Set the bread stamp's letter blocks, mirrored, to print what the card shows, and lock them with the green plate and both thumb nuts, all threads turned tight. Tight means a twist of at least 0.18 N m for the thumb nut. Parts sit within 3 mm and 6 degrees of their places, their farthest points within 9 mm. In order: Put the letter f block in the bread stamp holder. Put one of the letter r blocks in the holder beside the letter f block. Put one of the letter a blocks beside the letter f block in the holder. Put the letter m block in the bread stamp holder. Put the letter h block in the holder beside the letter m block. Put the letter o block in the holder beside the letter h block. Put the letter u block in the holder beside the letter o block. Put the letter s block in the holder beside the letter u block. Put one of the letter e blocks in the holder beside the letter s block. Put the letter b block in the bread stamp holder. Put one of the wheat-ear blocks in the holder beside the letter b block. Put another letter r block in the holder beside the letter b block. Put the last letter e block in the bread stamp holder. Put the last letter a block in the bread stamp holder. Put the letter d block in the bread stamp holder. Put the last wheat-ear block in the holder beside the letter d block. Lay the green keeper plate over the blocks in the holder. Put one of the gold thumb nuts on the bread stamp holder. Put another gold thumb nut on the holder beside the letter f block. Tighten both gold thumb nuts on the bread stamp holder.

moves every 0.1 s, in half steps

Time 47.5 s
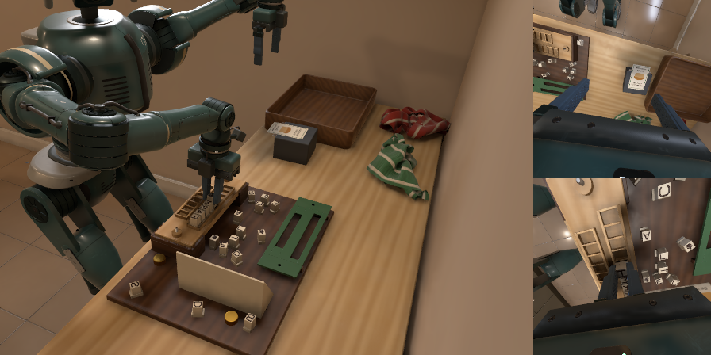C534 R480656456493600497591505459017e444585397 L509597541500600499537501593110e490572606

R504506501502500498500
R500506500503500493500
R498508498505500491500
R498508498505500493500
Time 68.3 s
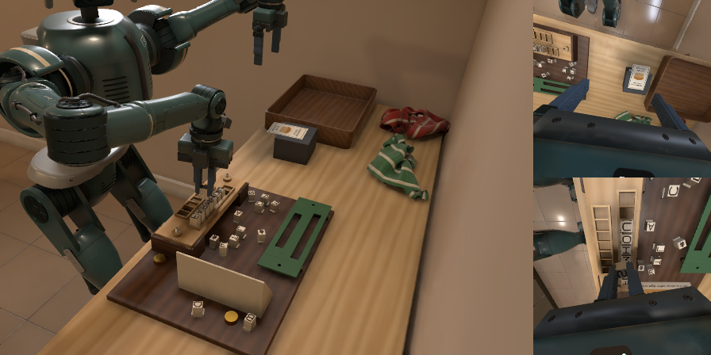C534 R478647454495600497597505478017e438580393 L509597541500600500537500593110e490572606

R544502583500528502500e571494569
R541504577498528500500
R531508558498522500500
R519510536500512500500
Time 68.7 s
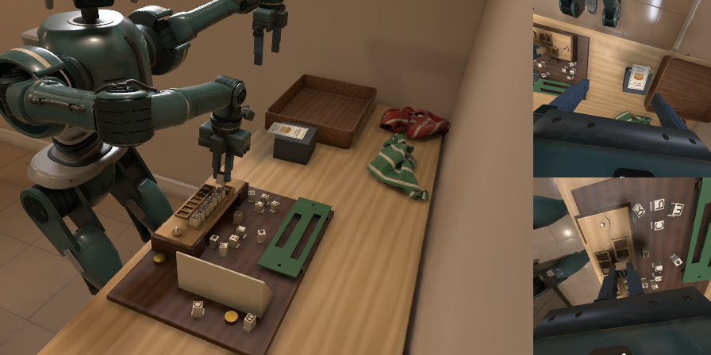C534 R485649469493600497592506461017e451580407 L509597541500600499537501593110e490573606

R508508515
R503504504500502500500
hold
hold
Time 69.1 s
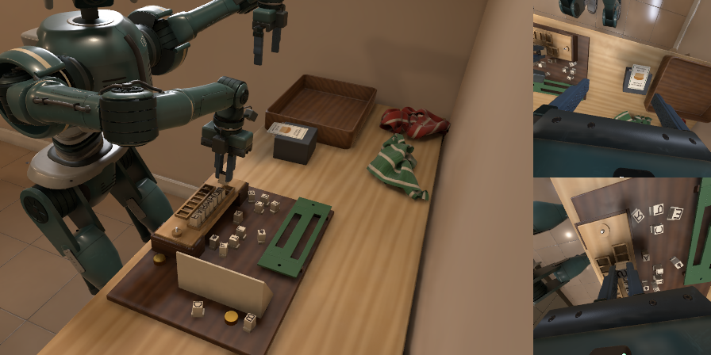C534 R486649470493600497591505459017e453580409 L509597541500600499537501593110e490573606

R500516500
R500532500502500500500
R500534500
R500524498
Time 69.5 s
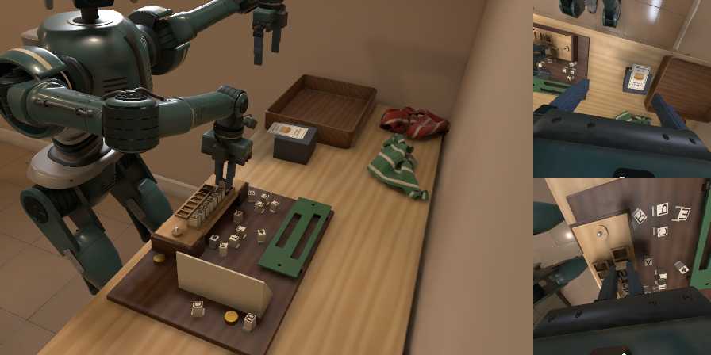C534 R486655470492600497591506459017e454583409 L509597541500600499537501593110e490573606

R502514502
R504508501500500498500
R504504501501500496500
R500504500503500495500
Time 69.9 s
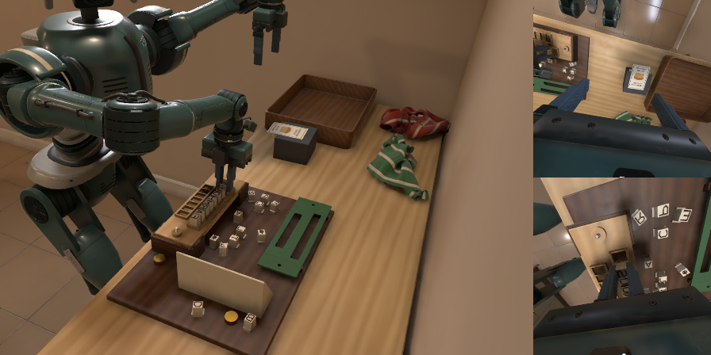C534 R487657470494600498591504459017e454585409 L509597541500600499537501593110e490573606

R500508500505500493500
R498510498505500491500
R498506498503500493500
R498502500502500498500
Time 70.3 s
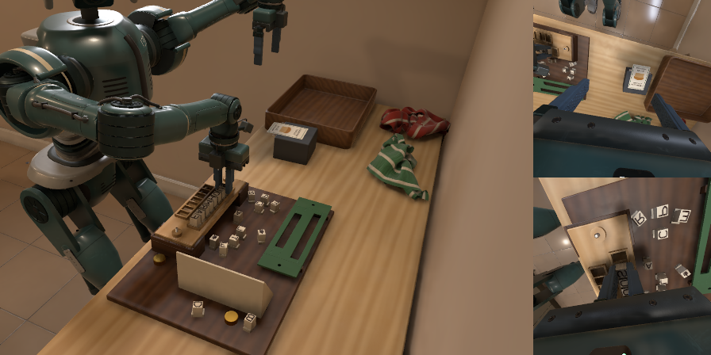C534 R486658469499600501591501459017e452585406 L509597541500600499537501593110e490573606

hold
hold
R500500500500500500510
R500498500500500500509
R500484500
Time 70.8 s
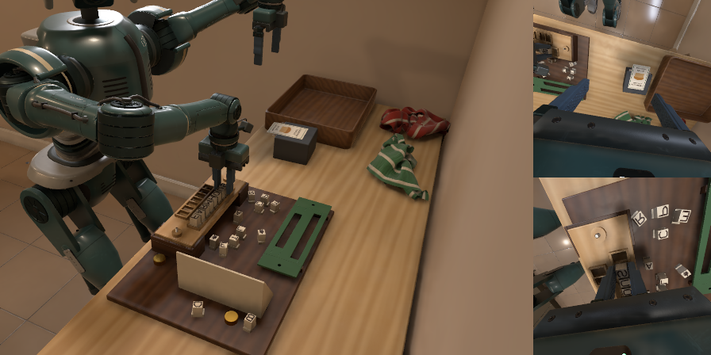C534 R486658470499600501591501459027e452585406 L509597541500600499537501593110e490573606

R500468500
R502468500500496500500
R508476501500490500500
R524488501500472500500
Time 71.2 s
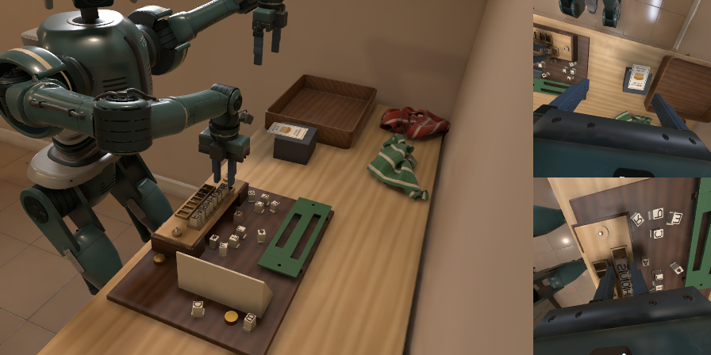C534 R487652470499600501593501463026e451583406 L509597541500600499537501593110e490573606

R545496502500452500500
R561500501500434500500
R569502502500422500500
R573504502500418500500
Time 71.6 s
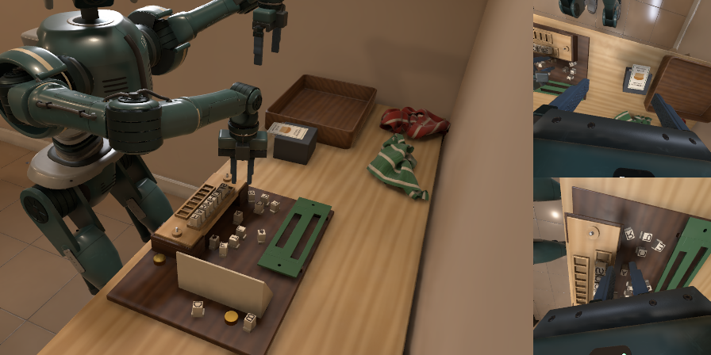C534 R497652470499600501600501500026e455585411 L509597541500600500537501593110e490573606

R573512502500416500500
R571534502500418500500
R567556502502424498500
R551558503502444498500
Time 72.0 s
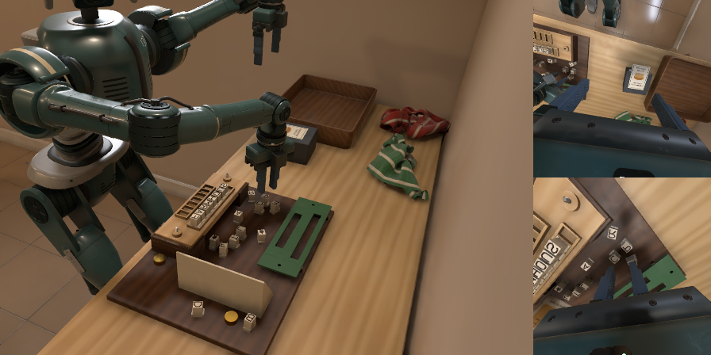C534 R515659470498600502578500563026e461592420 L509597541500600500537501593110e490573606

R533546501500464498500
R516526500498480498500
hold
hold
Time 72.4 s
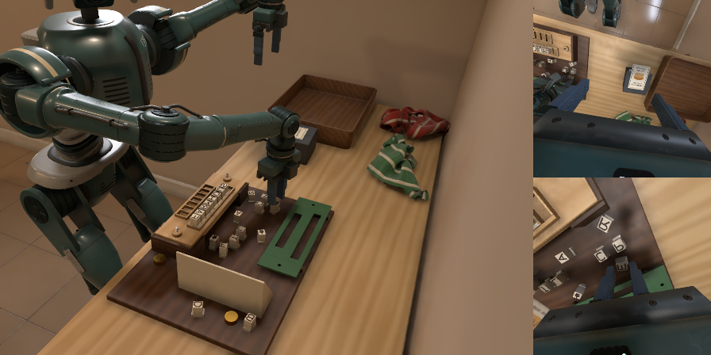C534 R519665470499600501565500576026e462596424 L509597541500600500537501593110e490573606

hold
R500516500
R500532500
R498530500
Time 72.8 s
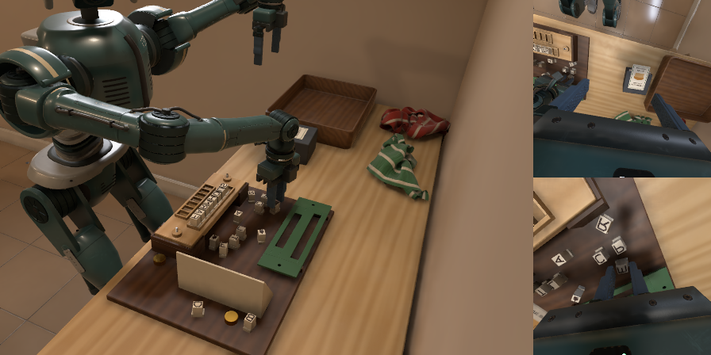C534 R519669470499600501566500576026e462598425 L509597541500600499537501593110e490573606

R500516500
R500506500
hold
R500502500500500500474
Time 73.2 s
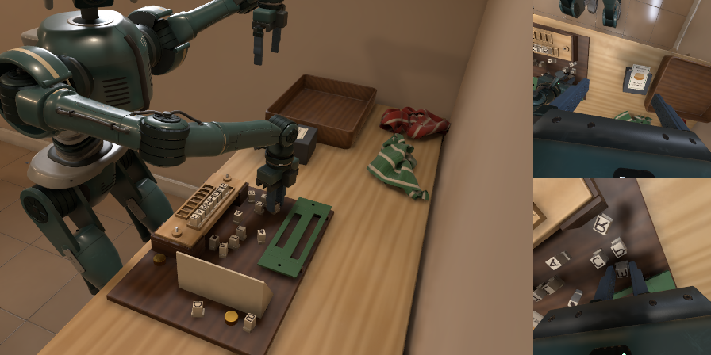C534 R519671470499600501566500576026e462599425 L509597541500600499537501593110e490573606

hold
R500500500
hold
hold
hold
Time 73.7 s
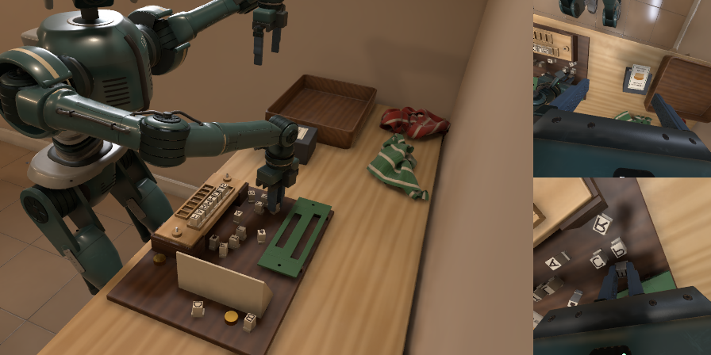C534 R519671470499600501566500576017e462599425 L509597541500600499537501593110e490573606

R500482500
R498462500500502500500
R492440501500510500500
R482426503500522500500
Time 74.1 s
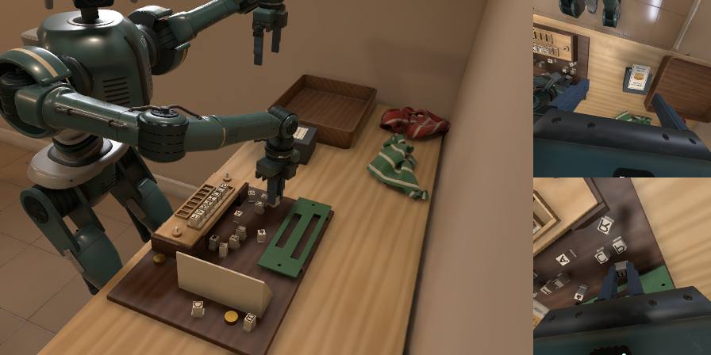C534 R518663471499600501568500574017e462595423 L509597541500600499537501593110e490573606

R464424503498542500500e489444477
R450434505496560501500
R442458506496572501500
R438484507496574503500
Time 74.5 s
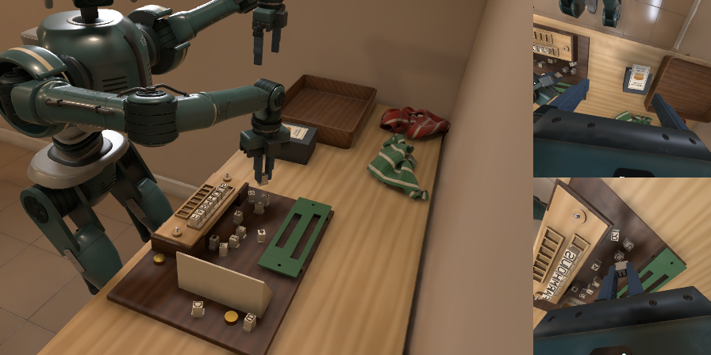C534 R508650472499600499591501541017e459585418 L509597541500600499537501593110e490573606

R436496507496576503500
R438500507496576503500
R440500507496572503500
R444502506497568505500
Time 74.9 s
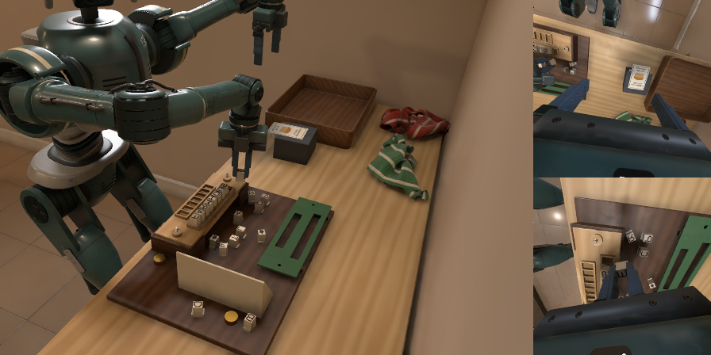C534 R496649473496600497600504492017e457582414 L509597541500600499537501593110e490573606

R458502506499550504500e493486493
R474500504498532502500
R488498502500516500500
R496500501
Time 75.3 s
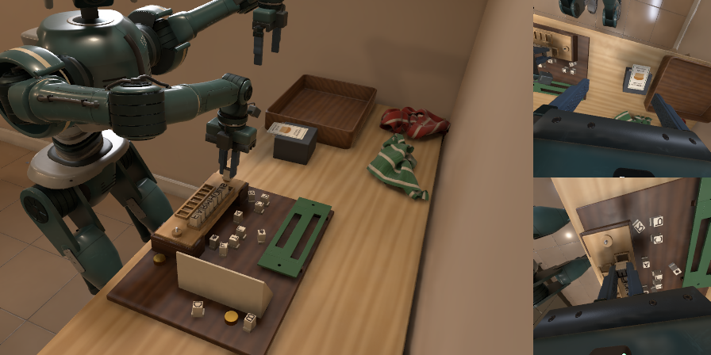C534 R488649474493600497591505460017e455580413 L509597541500600499537501593110e490573606

hold
hold
R500518500
R500534500
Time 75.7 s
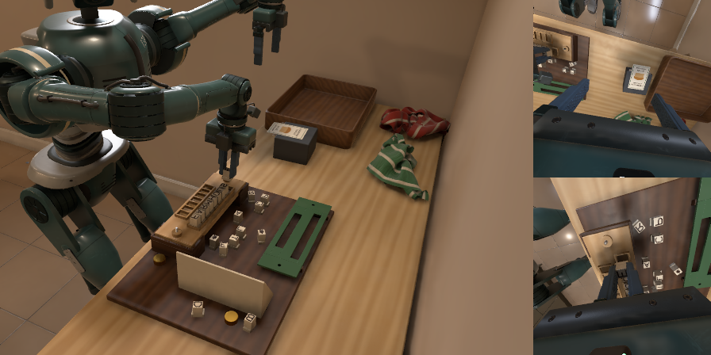C534 R488651474493600497591505460017e456581413 L509597541500600499537501593110e490573606

R500534500
R500524500
R502514502
R504506501
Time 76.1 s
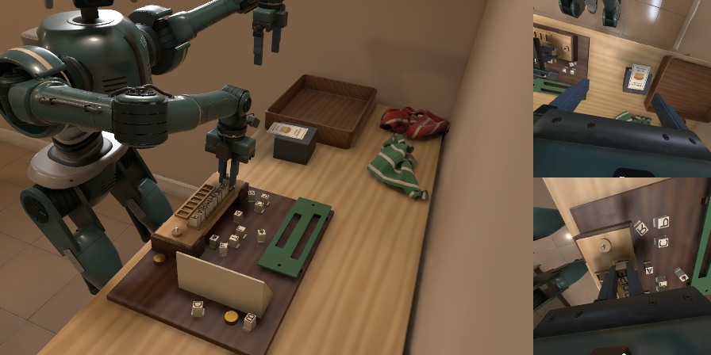C534 R488656474493600497591505459017e456584413 L509597541500600499537501593110e490573606

R504504501502500498500
R500506500503500495500
R500508500505500491500
R498510500507500491500
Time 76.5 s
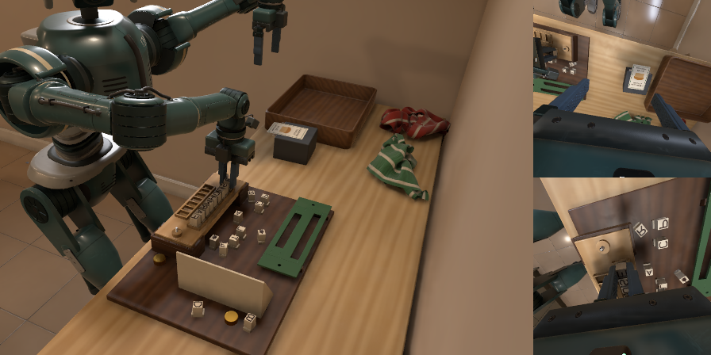C534 R489658474496600499591503459017e456584412 L509597541500600499537501593110e490573606

hold
hold
hold
R500500500500500500510
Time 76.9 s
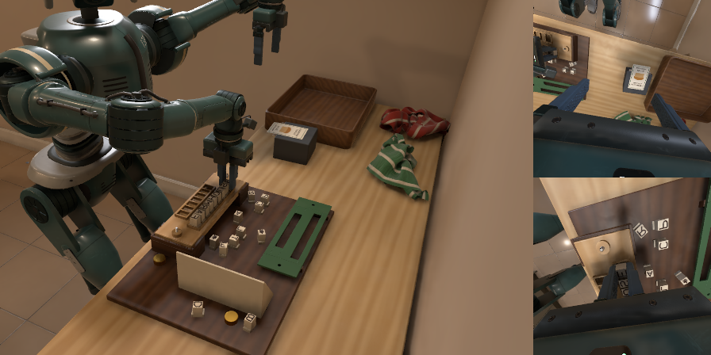C534 R488658474499600501591502459017e455585410 L509597541500600499537501593110e490573606

R500496500500500500507
R500482500
R500464498500502500500
R502442488500512500500
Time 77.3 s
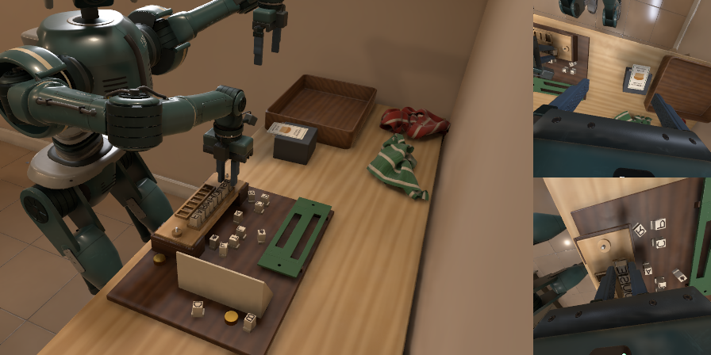C534 R488655474499600501591502459024e454583410 L509597541500600499537501593110e490573606

R504430473500528500500
R509440448500552500500
R514462427500572500500
R516482415500584500500e458482458
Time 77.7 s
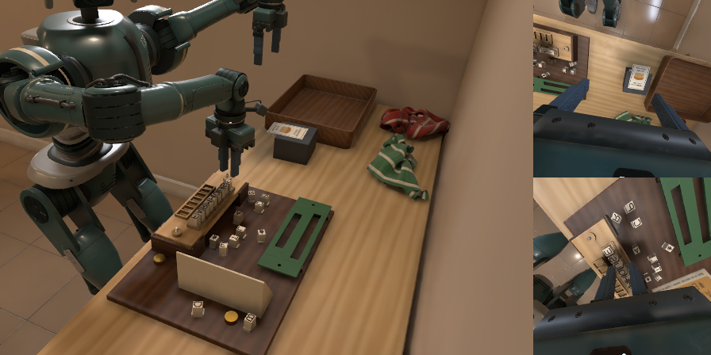C534 R490642466499600502576502435024e448576403 L509597541500600499537501593110e490573606

R515494411500588502500
R515498411500590500500
R515502411498590500500
R515502411498588500500
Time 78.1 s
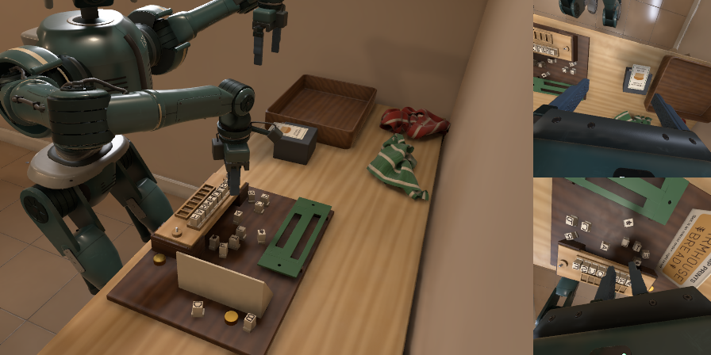C534 R494641444499600502510502401024e439575395 L509597541500600499537501593110e490573606

R517500411500588500500
R517500409500590500500e471496480
R515500411498590500500e476494485
R516500413498590500500e480498487
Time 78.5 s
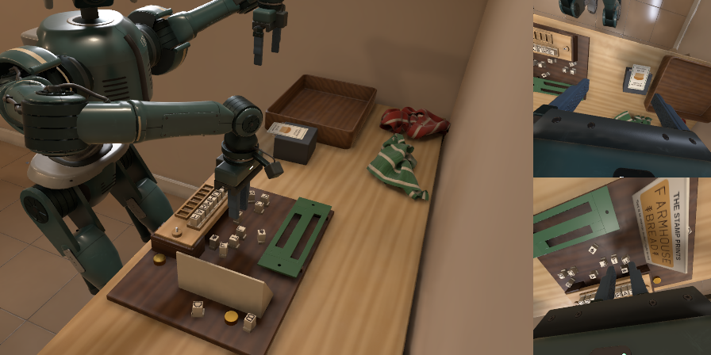C534 R497641424500600502445502416024e432575390 L509597541500600499537501593110e490573606

R515500411500590500500e482500488
R515500411500590500500
R515500411498590500500
R516500413498588500500
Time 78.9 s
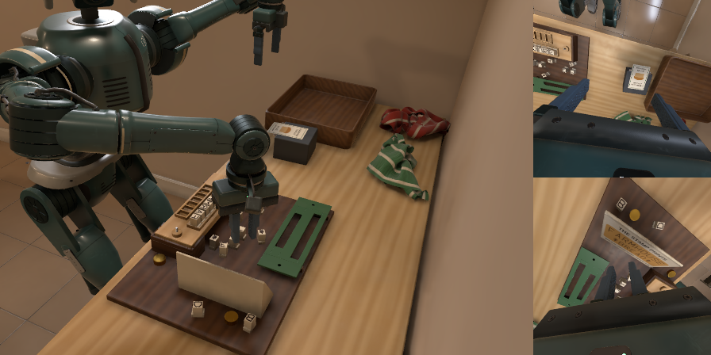C534 R501641405500600502405501470024e429575387 L509597541500600499537501593110e490573606

R516502413500588500500
R516508413500586500500
R515518419498580500500
R512542442498560500500
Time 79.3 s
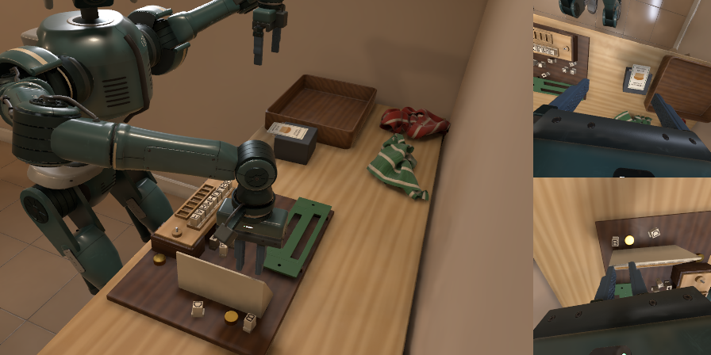C534 R504642388500600503404499527024e430578387 L509597541500600499537501593110e490573606

R507566465500538500500
R504578483500518500500
R501578494
R500566500
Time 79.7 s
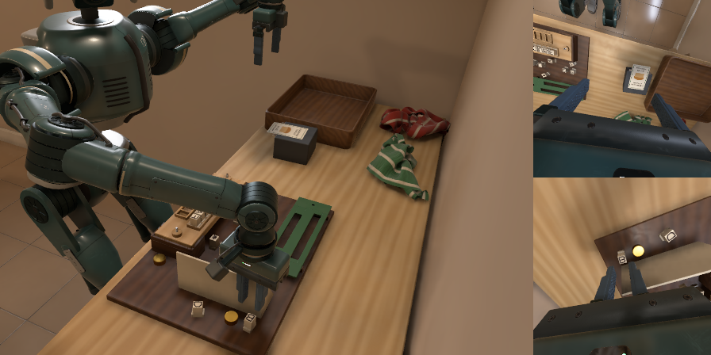C534 R505659381500600502414499551024e433586388 L509597541500600499537501593110e490573606

R500546502e509512505
R500524502e505502503
Re500502500
R500500500
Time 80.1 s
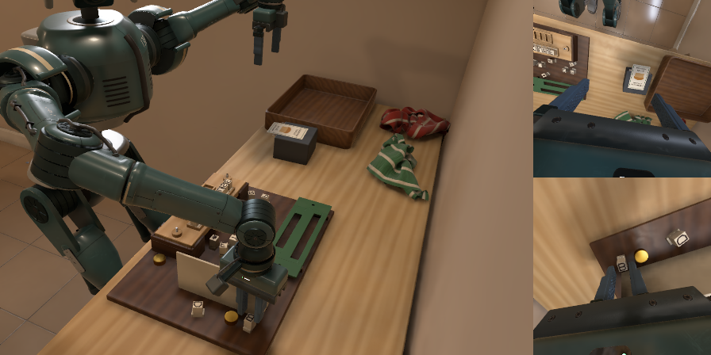C534 R505665381500600502414499550024e434588388 L509597541500600499537501593110e490573606

hold
R500502500
R500516500
R500528500500498500500
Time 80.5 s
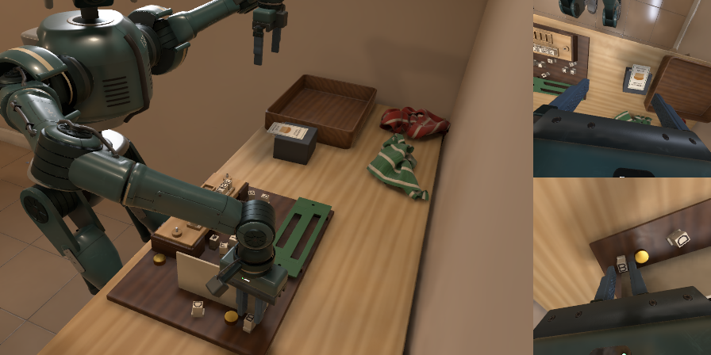C534 R505667381500600502414499550024e434589388 L509597541500600499537501593110e490573606

R500526500
R500516500
hold
hold
